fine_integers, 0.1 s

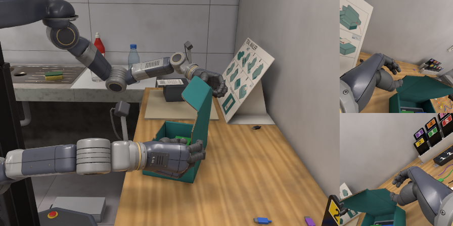R 656 -195 966, 27 93 -24, 96 -27 0, 22, tips 15 28 124, 23 65 125, 7 64 125, -10 40 66, -21 39 59. L 664 178 968, 23 -92 -31, -97 -24 -1, 20, tips 15 -29 125, 24 -63 126, 6 -64 126, -10 -40 66, -21 -39 60. Base. Camera 769 -844 1335, -23 89 -40, 97 25 1
65585,-19502,96580,-16117,-12154,-12604,2201,1535,2764,12379,2335,6516,12511,672,6416,12525,-1010,4028,6590,-2122,3922,5923,66422,17802,96803,16418,-12869,12006,1959,1519,-2875,12479,2400,-6292,12559,595,-6375,12584,-983,-4045,6583,-2146,-3910,5963,0,0,0

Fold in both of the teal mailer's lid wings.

65590,-17978,96543,-16106,-12153,-12597,1586,1533,3020,12379,2336,6124,12512,672,5926,12526,-1015,4034,6609,-2087,3924,5921,66283,16311,96705,16416,-12855,11996,1031,1519,-3365,12471,2401,-5705,12561,604,-5789,12579,-990,-4009,6535,-2082,-3909,5902,3,-23,-2
